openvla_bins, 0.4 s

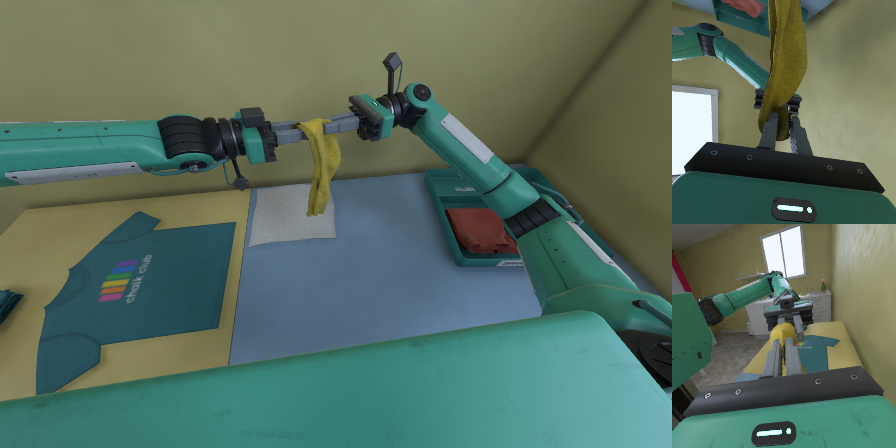R -16 -198 453, -91 33 -26, -42 -72 55, 6. L -64 -189 451, 90 -26 34, -41 -72 56, 18. Base. Head -8 52. Camera 586, 0 -61 -79

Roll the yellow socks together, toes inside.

128 128 128 128 128 128 13 130 131 125 128 128 128 0 128 128 128 128 128
